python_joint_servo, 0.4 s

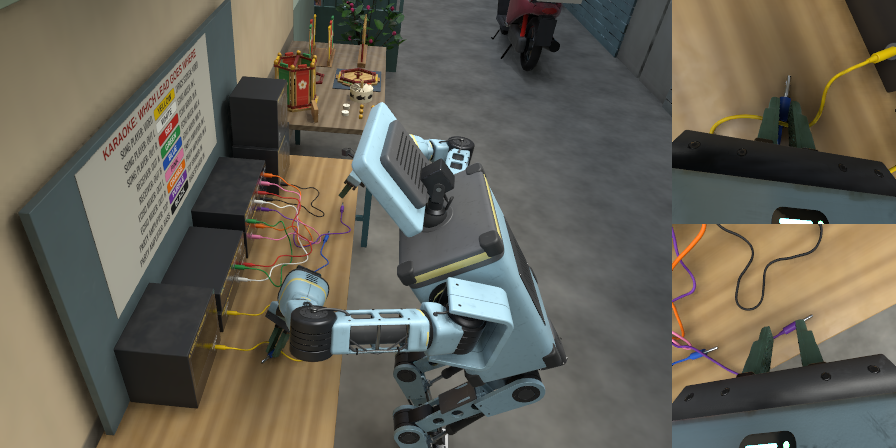R joints 132 108 -96 130 71 -72 41, 395 -518 871, 45 -14 -88, -29 -96 1, 30. L joints 131 21 -115 107 69 -98 145, 524 173 798, 33 52 -79, 84 -54 0, 13. Torso joints 316. Base. Camera 312 1086 1934, 5 -80 -60, -99 -10 4
right.servo_j([2.297, 1.883, -1.671, 2.275, 1.236, -1.262, 0.724])
right.gripper.move(0.030)
left.servo_j([2.288, 0.363, -2.003, 1.872, 1.197, -1.705, 2.527])
left.gripper.move(0.013)
torso.move(0.316)
base.move(0.000, 0.000, 0.000)

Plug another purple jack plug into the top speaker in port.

right.servo_j([2.254, 1.828, -1.688, 2.361, 1.025, -1.362, 1.170])
left.gripper.move(0.000)
